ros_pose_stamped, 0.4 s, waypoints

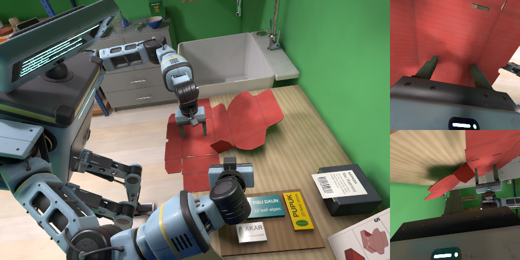R 647 -223 921, 14 87 -47, -99 12 -6, 0. L 525 12 815, 0 -2 -100, -100 1 0, 78. Base. Camera 597 -631 1460, -7 72 -69, 99 -3 -14
right_pose: {position: {x: 0.6470, y: -0.2227, z: 0.9209}, orientation: {x: -0.579, y: 0.631, z: 0.322, w: 0.403}}
right_gripper: {position: 0.0000}
left_pose: {position: {x: 0.5247, y: 0.0120, z: 0.8149}, orientation: {x: 0.702, y: -0.712, z: 0.006, w: 0.005}}
left_gripper: {position: 0.0784}
base: {forward: 0.0000, left: 0.0000, turn_left: 0.000}

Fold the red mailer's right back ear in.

right_pose: {position: {x: 0.5843, y: -0.2194, z: 0.8996}, orientation: {x: -0.558, y: 0.641, z: 0.319, w: 0.419}}
left_pose: {position: {x: 0.5352, y: 0.0298, z: 0.8226}, orientation: {x: 0.702, y: -0.712, z: 0.008, w: 0.005}}
left_gripper: {position: 0.0796}
